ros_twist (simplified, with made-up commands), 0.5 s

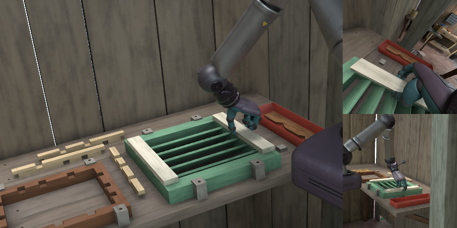R 515 -32 53, 19 -3 -98, -17 -98 -1, 33, tips 15 22 124, 24 70 125, 7 70 124, -10 43 56, -22 42 51. Base. Camera -462 804 680, 78 -48 -40, -56 -82 -10

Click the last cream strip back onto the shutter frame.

twist: {linear: {x: -0.001, y: 0.001, z: 0.008}, angular: {x: 0.00, y: 0.00, z: 0.00}}
gripper: {position: 0.020}
thumb: {thumb_x: -0.010, thumb_y: -0.083, thumb_z: 0.043}
index: {index_x: 0.005, index_y: 0.044, index_z: 0.016}
middle: {middle_x: 0.002, middle_y: 0.043, middle_z: 0.018}
ring: {ring_x: 0.000, ring_y: 0.000, ring_z: 0.000}
little: {little_x: 0.000, little_y: 0.000, little_z: 0.000}
cmd_vel: {linear: {x: 0.000, y: 0.000}, angular: {z: 0.000}}
